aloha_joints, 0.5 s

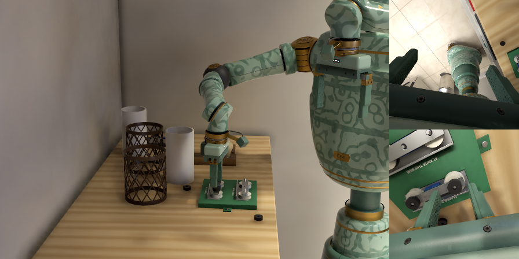R joints 78 37 -88 91 -134 100 80, 490 -192 967, 0 -1 -100, 83 56 0, 44. L joints 127 36 -107 75 157 -123 80, 517 253 1280, 0 0 -100, 0 -100 0, 110. Torso joints 412. Base. Camera 1572 1026 1593, -61 -74 -28, -77 63 0
[2.209, 0.628, -1.872, 1.313, 2.746, -2.153, 1.399, 1.00, 1.357, 0.646, -1.535, 1.591, -2.343, 1.738, 1.396, 0.40, 0.412, 0.000, 0.000, 0.000]

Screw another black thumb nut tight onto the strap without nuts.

[2.209, 0.628, -1.872, 1.313, 2.746, -2.152, 1.399, 1.00, 1.484, 0.696, -1.681, 1.578, -2.246, 1.698, 0.639, 0.40, 0.412, 0.000, 0.000, 0.000]
